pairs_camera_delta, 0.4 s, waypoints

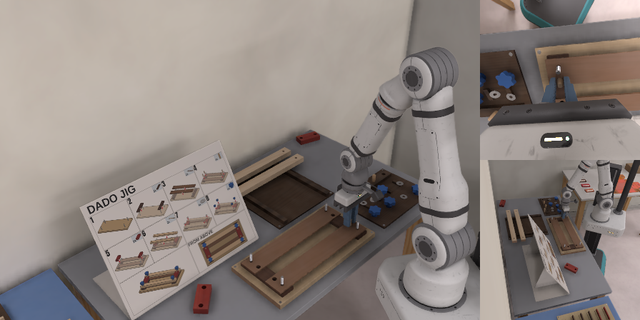R 328 180 1566, 3 83 55, -75 39 -54, 15. Base. Camera 1922, -4 -84 -55

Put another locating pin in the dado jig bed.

position x=+0 y=-1 z=-1 rotation rx=-0.1 ry=+0.0 rz=+0.0 grip=+9 | base forward=+0 left=+0 turn_left=+0.0
